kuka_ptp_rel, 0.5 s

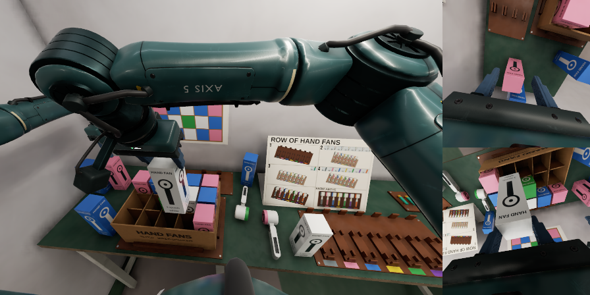R joints 115 -12 -83 91 -89 97 -77, 350 151 359, 41 0 -91, 0 100 -1, 55. L joints 101 51 -108 53 101 -87 -89, 557 476 221, 0 0 -100, -100 -1 0, 64. Torso joints 420. Base. Head 5 36. Camera 116 9 577, 81 7 -59, 9 -100 0

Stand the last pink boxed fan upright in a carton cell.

R: PTP_REL {A1 0.02, A2 -0.12, A3 -0.01, A4 -0.13, A5 0.00, A6 0.01, A7 -0.02}
R: GRIP(51.6)
L: PTP_REL {A1 -0.01, A2 0.00, A3 0.03, A4 -0.11, A5 0.03, A6 -0.03, A7 -0.10}
SET_base({forward 0.0, left 43.1, turn_left -0.10})
